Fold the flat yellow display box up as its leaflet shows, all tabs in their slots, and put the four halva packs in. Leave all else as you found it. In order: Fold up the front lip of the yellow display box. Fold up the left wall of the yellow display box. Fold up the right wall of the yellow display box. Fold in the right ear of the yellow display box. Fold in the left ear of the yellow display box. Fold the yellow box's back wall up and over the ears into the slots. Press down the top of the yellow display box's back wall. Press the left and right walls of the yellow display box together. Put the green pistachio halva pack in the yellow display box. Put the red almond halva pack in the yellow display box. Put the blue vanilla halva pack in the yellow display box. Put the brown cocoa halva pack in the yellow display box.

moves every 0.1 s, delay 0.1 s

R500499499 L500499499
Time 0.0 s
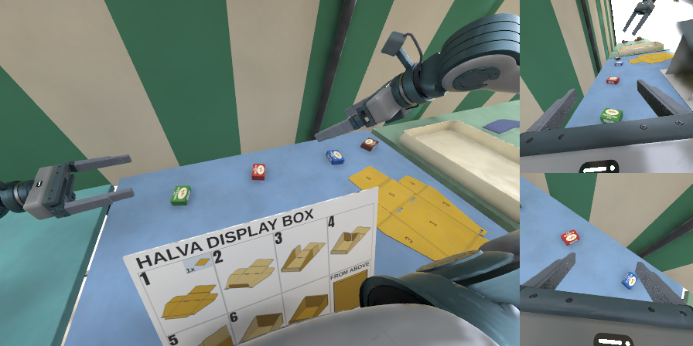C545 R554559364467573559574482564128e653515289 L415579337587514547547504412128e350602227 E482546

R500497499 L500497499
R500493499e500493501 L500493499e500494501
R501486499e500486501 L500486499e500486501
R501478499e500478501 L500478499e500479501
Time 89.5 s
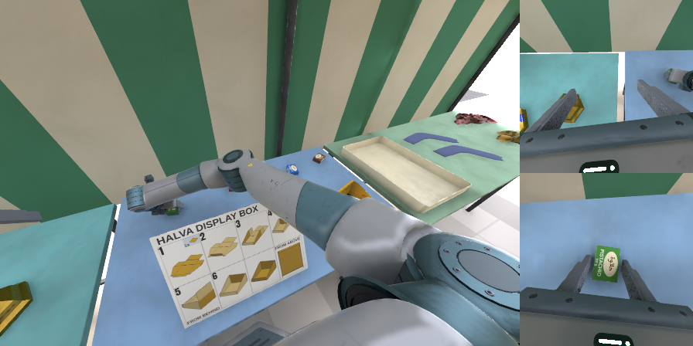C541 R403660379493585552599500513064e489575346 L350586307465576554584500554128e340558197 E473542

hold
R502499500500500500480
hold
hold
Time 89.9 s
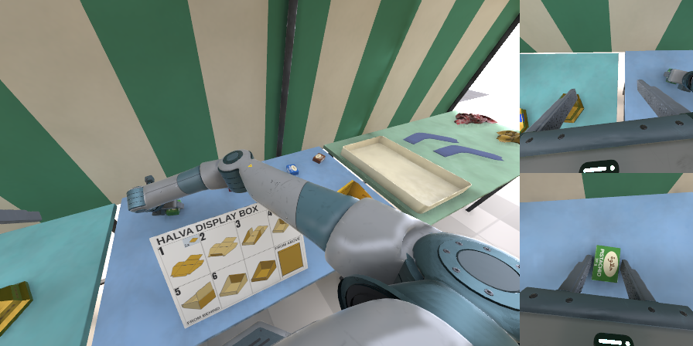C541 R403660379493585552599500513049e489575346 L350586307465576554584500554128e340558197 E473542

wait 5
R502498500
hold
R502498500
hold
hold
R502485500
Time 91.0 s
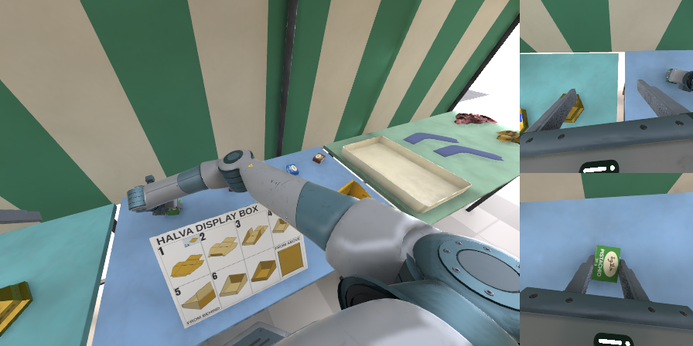C541 R404660379493585552599500513050e489575346 L350586307465576554584500554128e340558197 E473542

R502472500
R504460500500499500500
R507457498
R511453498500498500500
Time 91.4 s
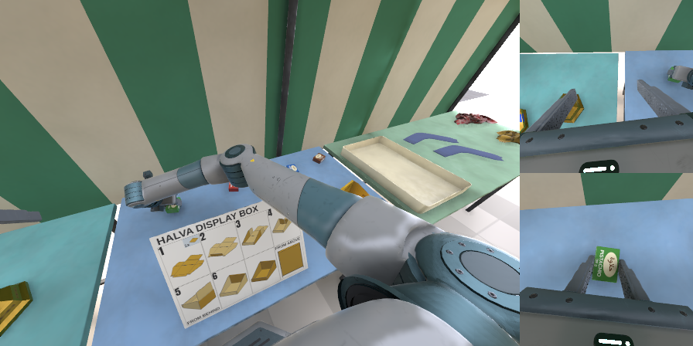C541 R404653379493585552599500513051e491571348 L350586307465576554584500554128e340558197 E473542

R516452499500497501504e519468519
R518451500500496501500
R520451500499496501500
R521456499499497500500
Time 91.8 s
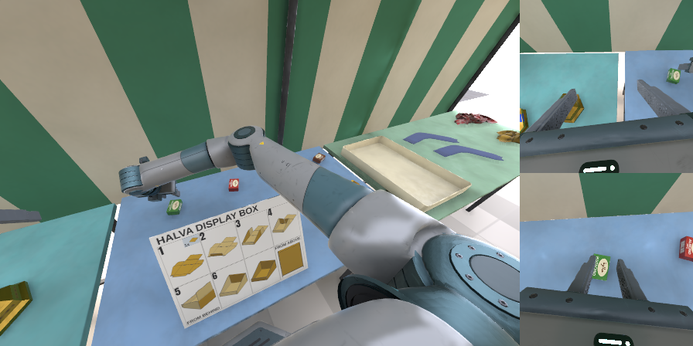C541 R408636379490585553599501516045e497559355 L350586307465576554584500554128e340557197 E473542

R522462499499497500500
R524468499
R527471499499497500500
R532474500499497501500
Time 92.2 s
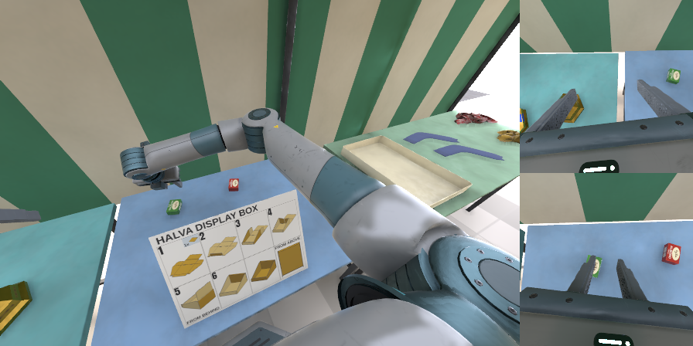C541 R415622379488585551598502520045e506550360 L350585307465576554584500554128e340557197 E473542

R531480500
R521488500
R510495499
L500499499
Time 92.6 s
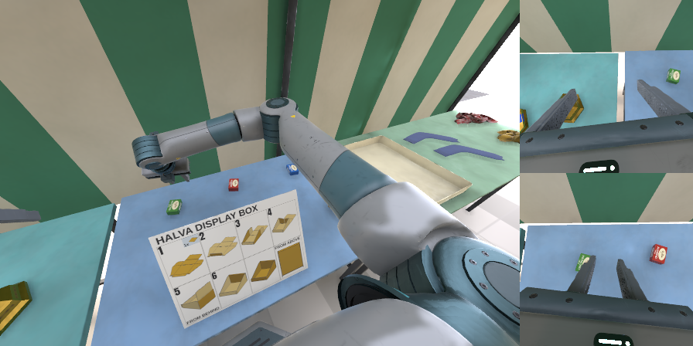C541 R424615379485585551597503523045e516546365 L350585307465576554584500554128e340557197 E473542

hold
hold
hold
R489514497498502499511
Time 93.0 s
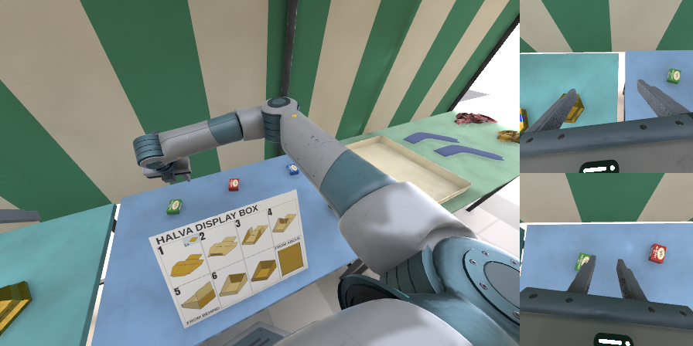C541 R425615379486585550597503523045e517546365 L350586307465576554584500554128e340557197 E473542

R475530494495504498522
R464543490494506497500
R461545490494507498511
R462545490494507498500
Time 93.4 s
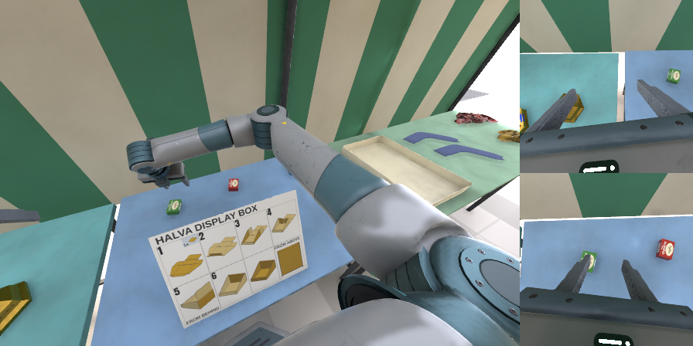C541 R416625377490588546598501518078e503554359 L350585307465576554584500555128e340557197 E473542

R465542491494506498500
R476529493496504499500
R488514496498502500500
hold
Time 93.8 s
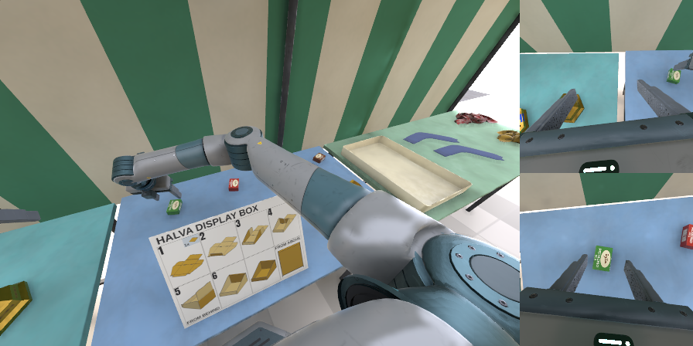C541 R405639374496591540599499511078e492562351 L350586307465576554584500554128e340557197 E473542

hold
hold
hold
R501514504
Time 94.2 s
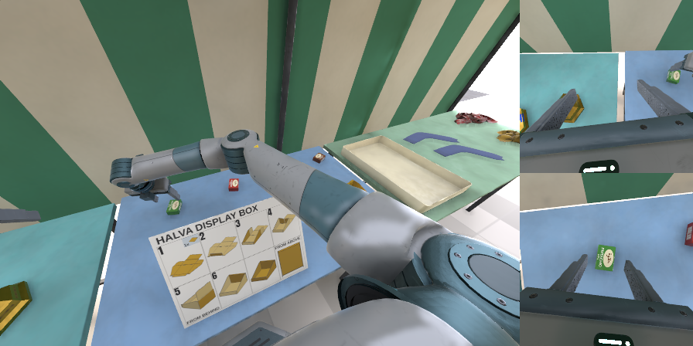C541 R404639374496591540599500511078e491562351 L350585307465576554584500554128e340557197 E473542

R501529508
R502539510
R502538510
R501535508
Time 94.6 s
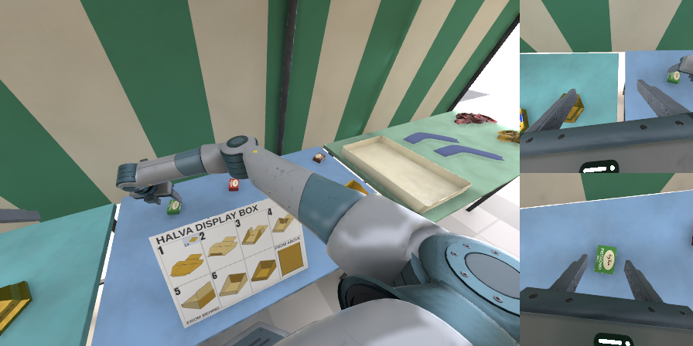C541 R404647376496591540599500511078e491567349 L350585307465576554584500554128e340557197 E473542

R501530506500500500486
R501521503
R501511501
R501504500501500501500
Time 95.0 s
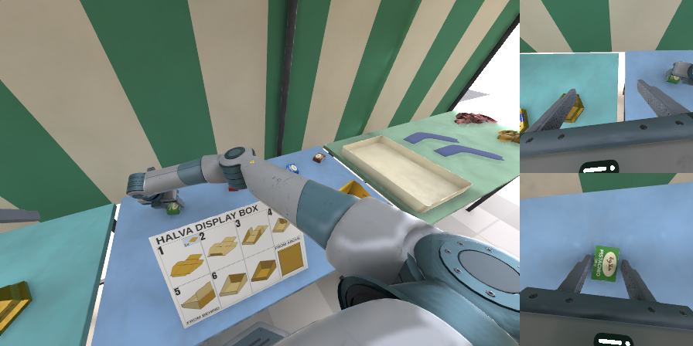C541 R404659379496592540599499511064e489574346 L350585307465576554584500554128e340557197 E473542

hold
hold
R502499500500500500481
hold
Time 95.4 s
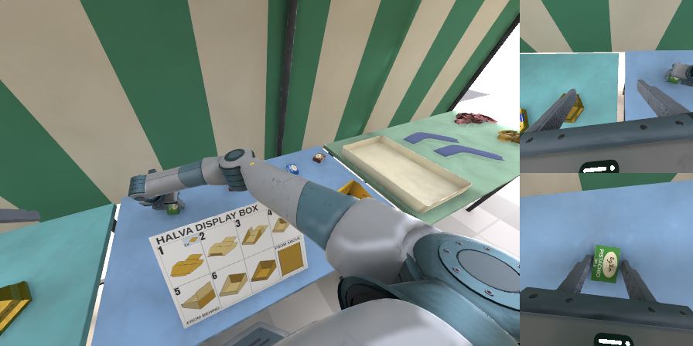C541 R404659379496591541599500511064e489574346 L350585307465576554584500554128e340557197 E473542

hold
hold
R501499499
R501499499500500500495
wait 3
R501488499
R502476499
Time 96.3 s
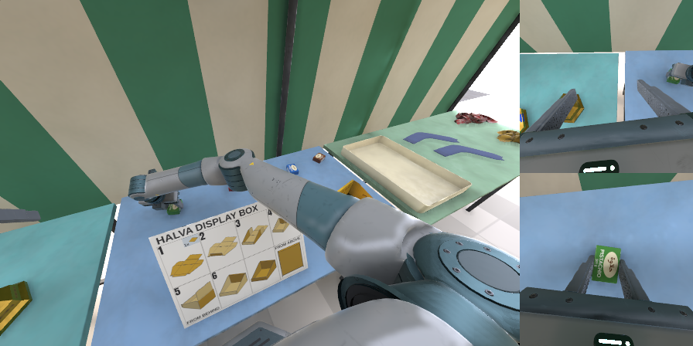C541 R404659379496591541599500511050e489574346 L350585307465576554584500554128e340557197 E473542

R504466500
R508463499500499501500
R513462499499498501500
R519463500499496501500
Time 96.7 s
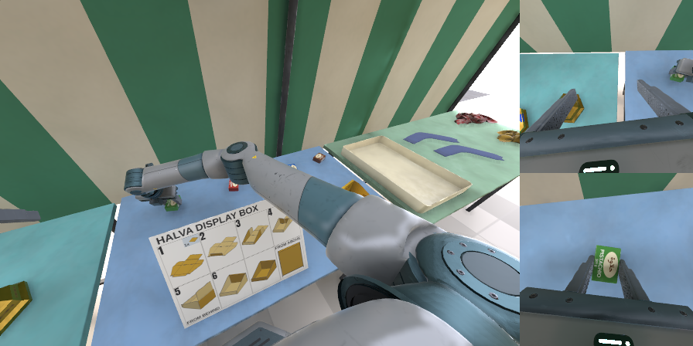C541 R405650379495591541599500511050e492569349 L350585307465576554584500554128e340557197 E473542

R521465500499496501500
R523469499499496501500
R523474499499496501500e523482516
R525479499500497500500
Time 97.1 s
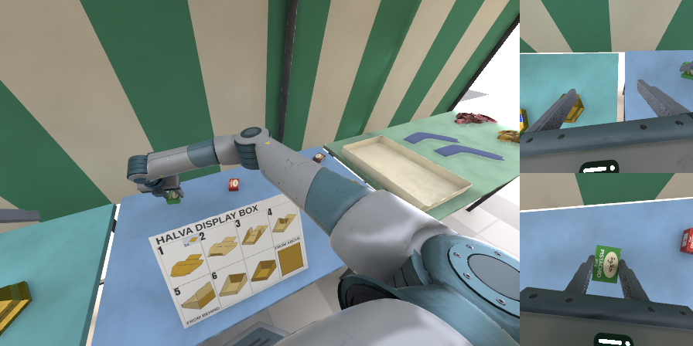C541 R412638379492591540599502516050e503560358 L350585307465576554584500554128e340557197 E473542

R528482499500497500500
R532485499500497500500
R536487499499497501500
R540488500499497501500
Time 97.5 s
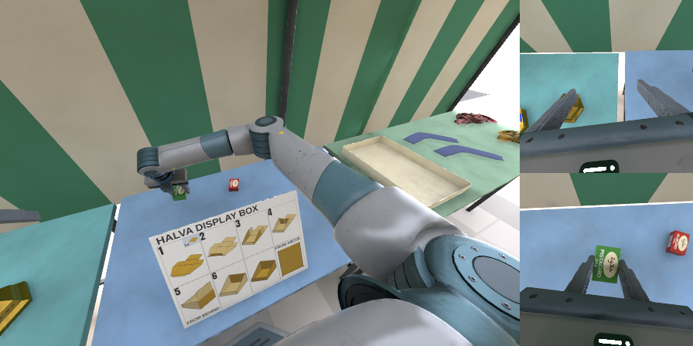C541 R420633379490591540598502519050e511557362 L350586307465576554584500554128e340557197 E473542

R545490499499497501500
R550492499499496500500
R555494499499496500500
R558495499499496500500e555495511
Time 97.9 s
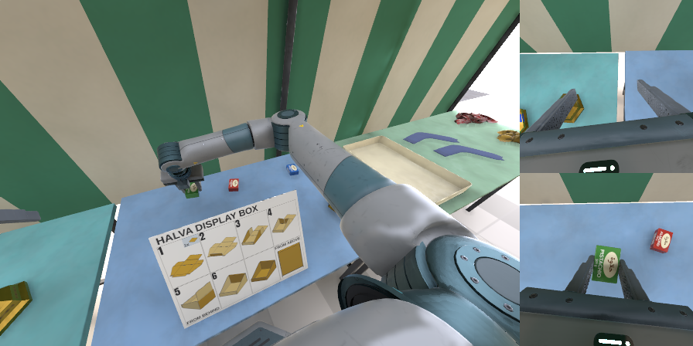C541 R437629378487591538597504524050e531554369 L350586307465576554584500554128e340557196 E473542

R560496499e558495509
R560497499500497500500e558496506
R557499499500497500500e556499503
R553499499499497500500e555498501
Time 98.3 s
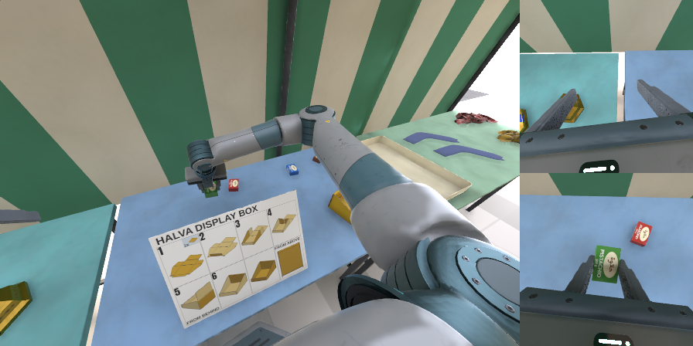C541 R454628378485591538596505527050e546553371 L350586307465576554584500554128e340557196 E473542

R550500499499498501500e551498498 Le500503504
R549500499499498501500
R548498499500498500500
R549500499500497500500
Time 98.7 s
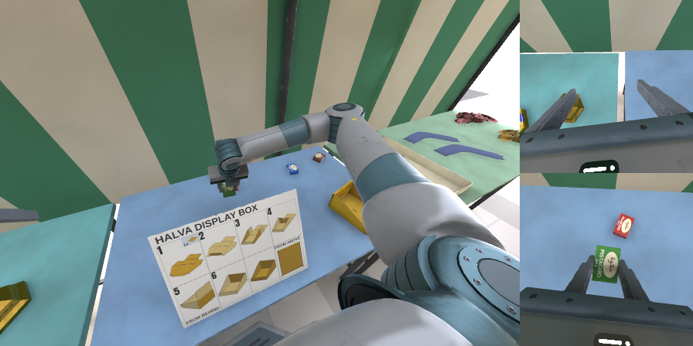C541 R471627378482591537595506531050e565552370 L350585307465576554584500554128e340558196 E473542

R548500499
R548499499499497500500
R548499499e551498485
R548499499499498501500e551495482
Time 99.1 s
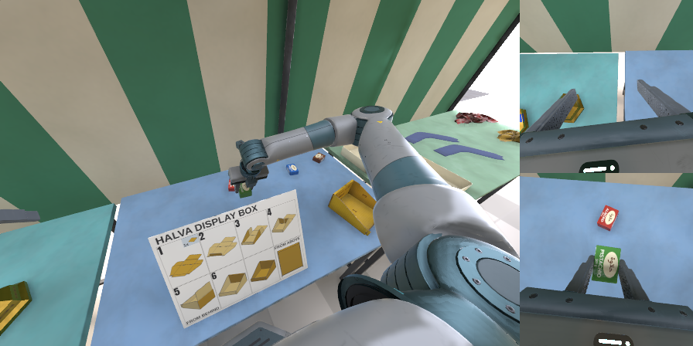C541 R487628377481591536594506534050e583552367 L350585307465576554584500554128e340558196 E473542

R548499499500498501500 Le500498503
R548499499500497501500
R548498499
R548500499500498500500
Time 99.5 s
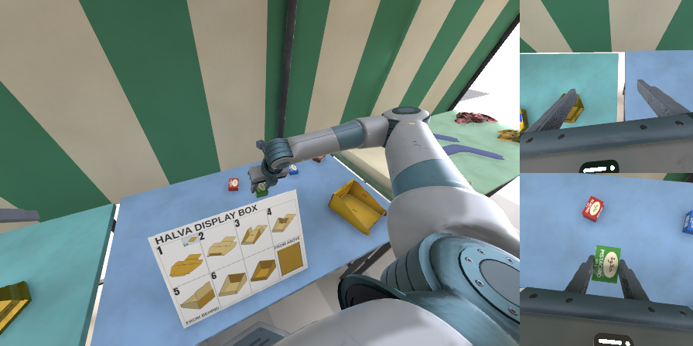C541 R503628377479591535593507536050e601551359 L350585307465576554584500554128e339557196 E473542

R548499499500498500500
R547499499499497500500
R547499499
R547499499500497501500
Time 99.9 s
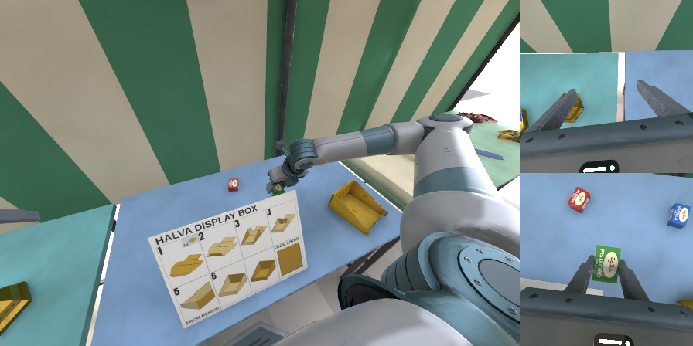C541 R520628377478591534592508539050e618551349 L350585307465576554584500554128e339557196 E473542

R548499498
R548499498500498501500
R548499499500498500500
R548499499500497500500
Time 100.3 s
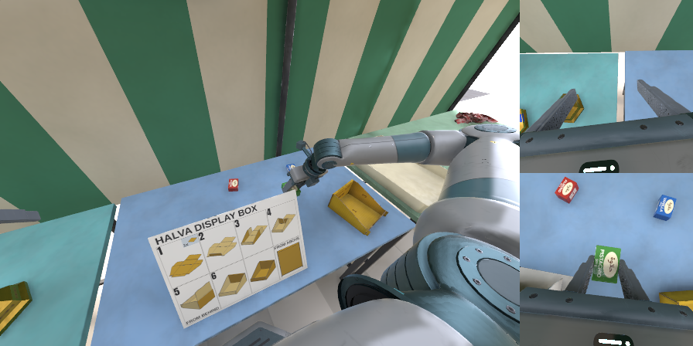C541 R536628377476591533591509542050e633551334 L350585307465576554584500554128e339557196 E473542

R551499499500497500500
R556499499500497501500
R562499498500497501500
R565499498500497501500e529501441 Le500502502
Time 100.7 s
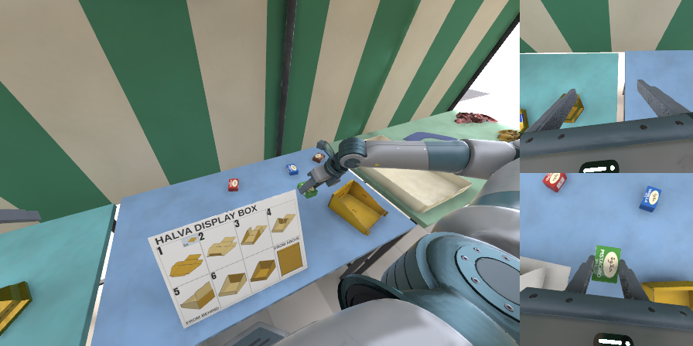C541 R553628376474591532589509545050e645550317 L350586307465576554584500554128e339557196 E473542

R563499498499496501500e524502445
R559499499499496501500e518502453
R553500499500496500500e513500461
R549500499500497500500e510499467
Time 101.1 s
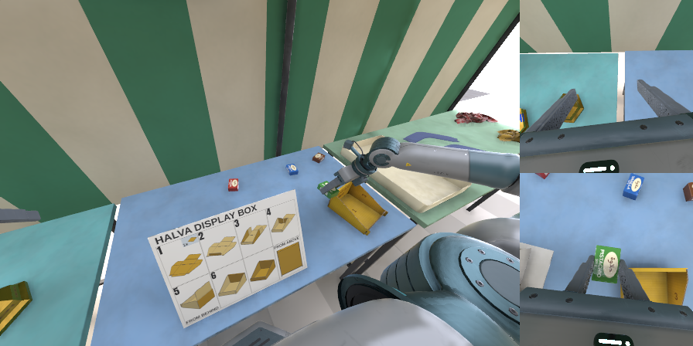C541 R574628376471591530587511549050e654550298 L349585307465576554584500554128e339557197 E473542

R543500498500497500500e507501473
R537500498500497501500
R531500498500496501500
R527501499500496501500
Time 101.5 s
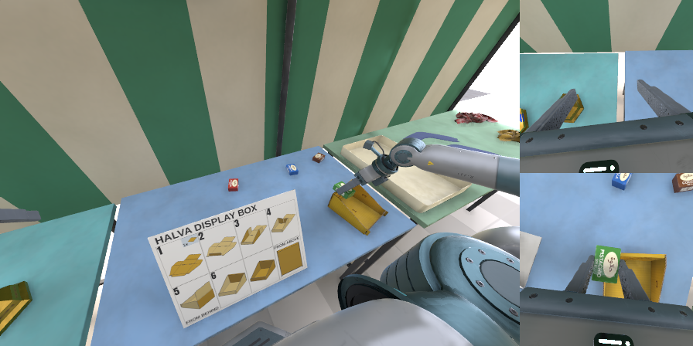C541 R590629376470591528585512552050e657550287 L349585308465576554584500554128e339558197 E473542

R530502499500495501500
R534503498499494501500
R527502498500495501500
hold
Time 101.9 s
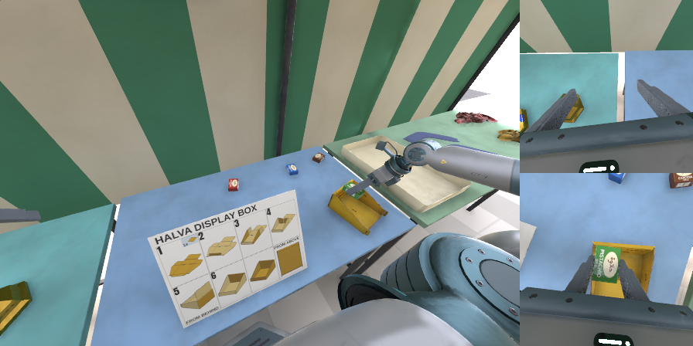C541 R600630376467591526581513557050e658550282 L349585308465576554584500554128e339557197 E473542

hold
hold
R500499499
hold
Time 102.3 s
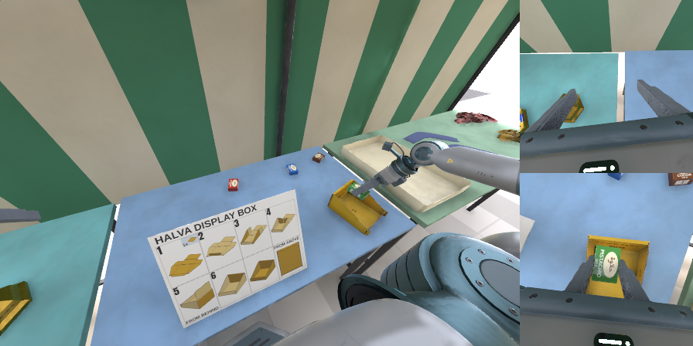C541 R604630375465590526580514559050e658550281 L349585308465576554584500554128e339558197 E473542

R498508500
R494525503e497504513
R491539505e495506522
R490545506500500500500
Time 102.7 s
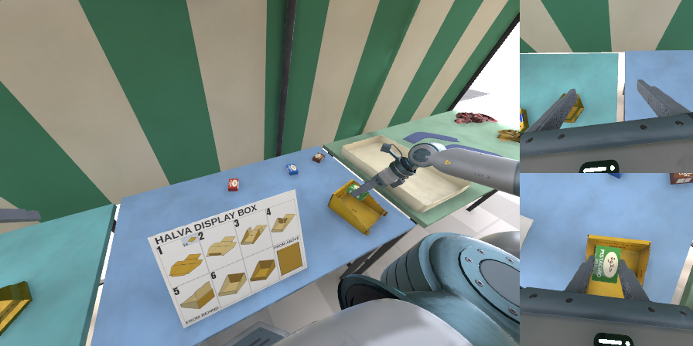C541 R603633376465590525580514559050e658551283 L349585308465576554584500554128e339558197 E473542

R492541504
R494535501
R497527499
R499522498
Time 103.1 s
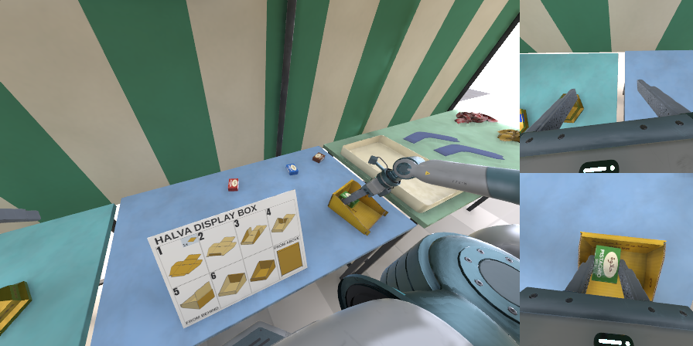C541 R600648378465590525579514559050e656552290 L349585308465576554584500554128e339557197 E473542

R500519498
R500518499
R500514499
hold
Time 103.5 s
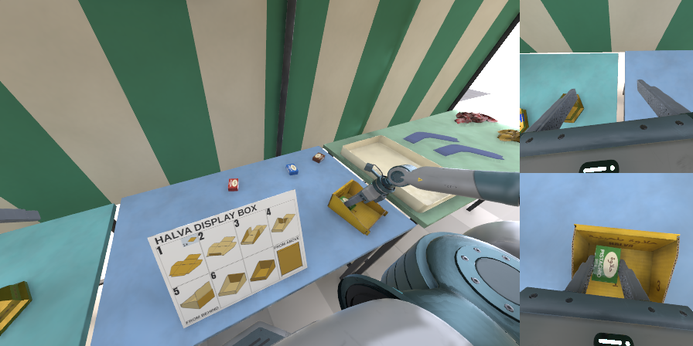C541 R600656378465590525580514559050e655552294 L349585307465576554584500554128e339557197 E473542

hold
hold
hold
hold
R500500499500500500514
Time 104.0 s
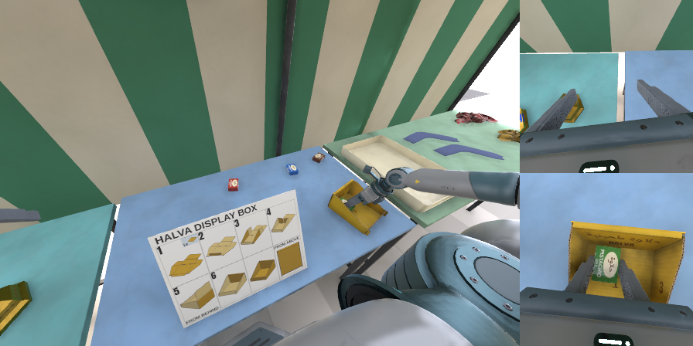C541 R600658378466590525580514559050e655552296 L349585308465576554584500554128e339557197 E473542

R500500499500500500506
hold
R500499499
hold
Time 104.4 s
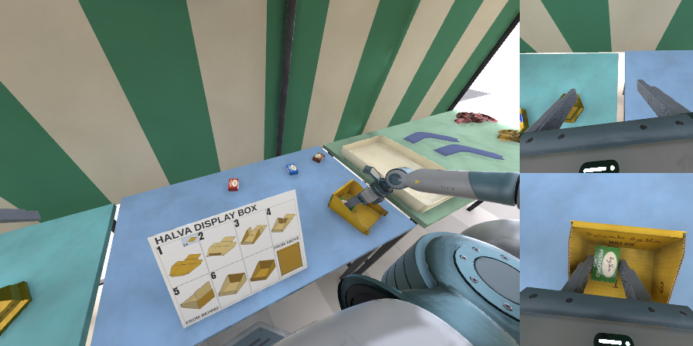C541 R600658378466590525580514559056e654552296 L349585308465576554584500554128e339557197 E473542

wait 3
R499499499
hold
R498499498
hold
hold
R500498499
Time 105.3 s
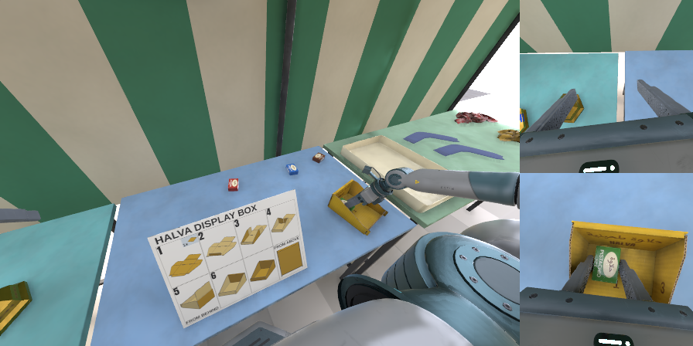C541 R599658377466590525580514559056e654552296 L349585308465576554584500554128e339557197 E473542

hold
R502493498
R506484495e504502486
R509474493e506503478
R510467492
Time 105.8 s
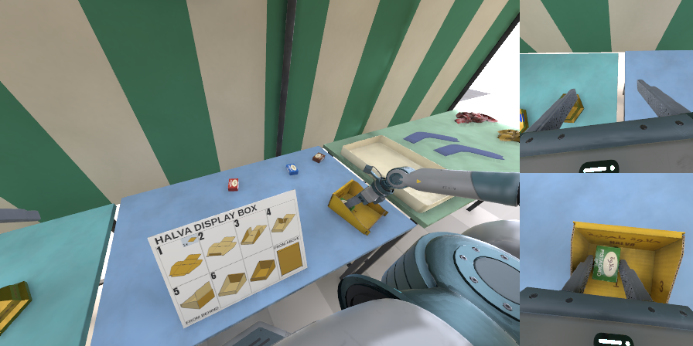C541 R600656377466590525580514559056e655551294 L349585307465576554584500554128e339557197 E473542

R509463493
R507462494
R503462497
R498462499500501500500
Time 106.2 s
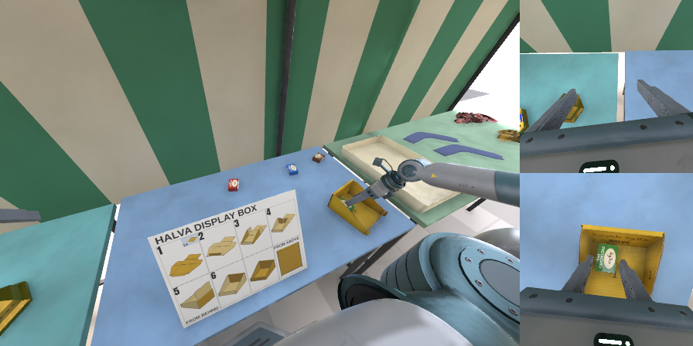C541 R603645375466590526580514559056e657552285 L349585308465576554584500554128e339558197 E473542

R489464502501503500512
R479470504502505500500e500500500
R474478506503506500510
R474486506503505500500
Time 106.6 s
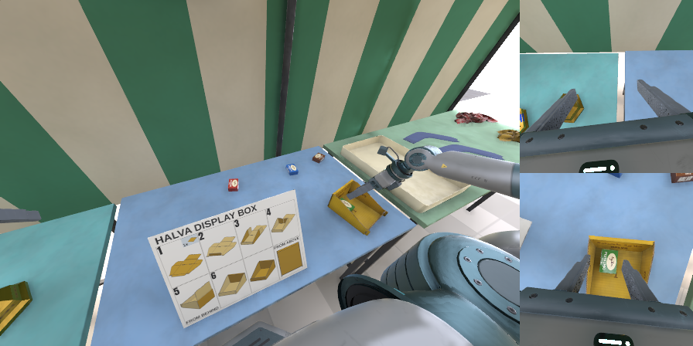C541 R601633375467590527581513557068e658550282 L349585308465576554584500554128e339558197 E473542

R474491506503505500500
R472495505503505500500
R468496506503505500500
R463496508503505500500
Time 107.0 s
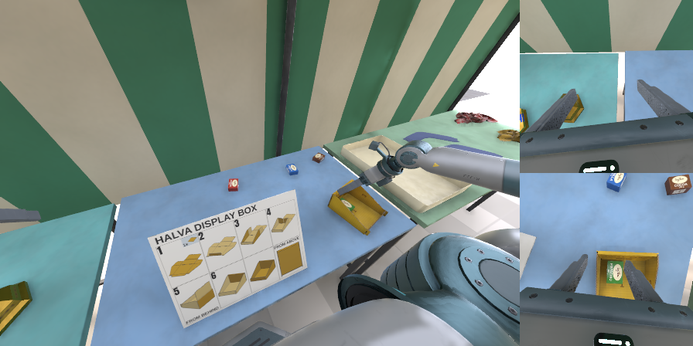C541 R591629378469589532585511552078e657550286 L349585308465576554584500554128e339558197 E473542

R457496509503505500500
R451497510503505500500
R446497511503506500500
R440498513503506500500
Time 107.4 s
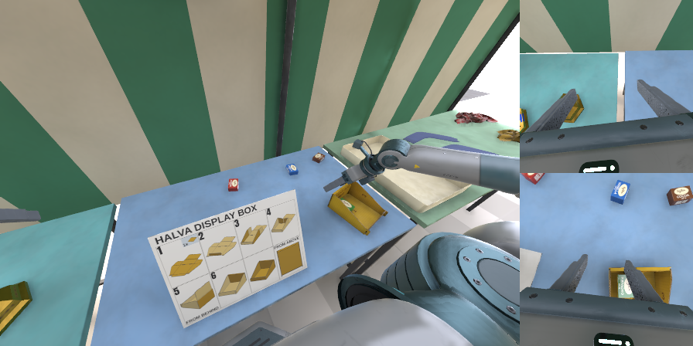C541 R577628381471588537588509547078e654550296 L349585308465576554584500554128e339558197 E473542

R438498513504506500500
R438498513504506500500
R442498512503506500500
R447497511503506500500
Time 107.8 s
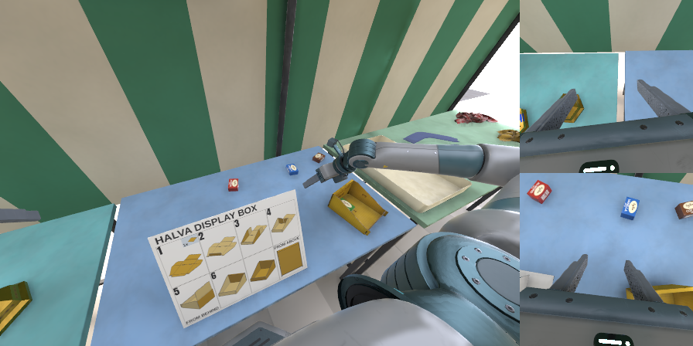C541 R557628386475587542591507540078e646551316 L349585307465576554584500554128e339557197 E473542

R451498510503505500500e463500551
R453498509503505500500e462498547
R454498509503504500500
R455498509503504500500
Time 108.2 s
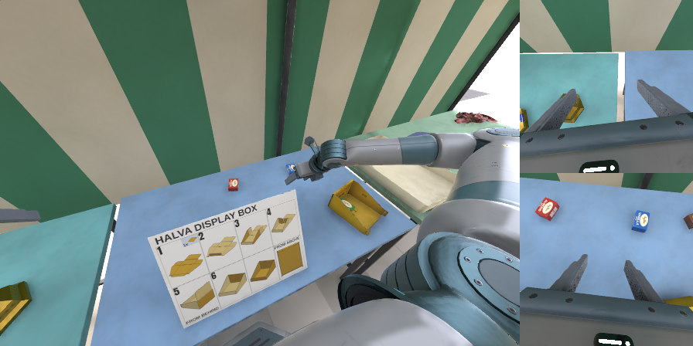C541 R539628390478586547594505535078e633551334 L350585307465576554584500554128e339557197 E473542

R455499509502504500500
R454499510502505500500
R450499510503505500500
R443499512503506500500e436503541
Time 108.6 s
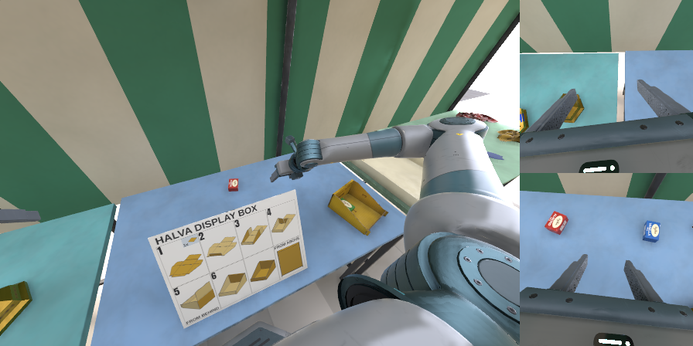C541 R524627394481585550595504530078e619552348 L350585307465576554584500554128e339557197 E473542

R439499512504506500500e430503539
R439500513504506500500e430504534
R443501512504506500500e432505528
R448503510503506500500
